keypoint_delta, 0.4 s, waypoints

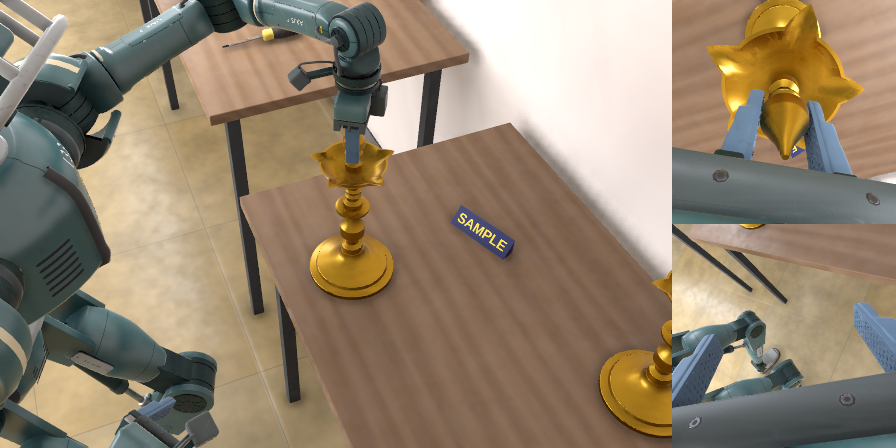R -148 755 382, 26 67 70, 82 23 -52, 110. L 27 740 867, 0 100 1, 20 -1 98, 34. Base. Camera 1032, 0 73 69, 100 0 0

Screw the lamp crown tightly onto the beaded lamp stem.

R500500500 L499499500455500505549500494 B500500500
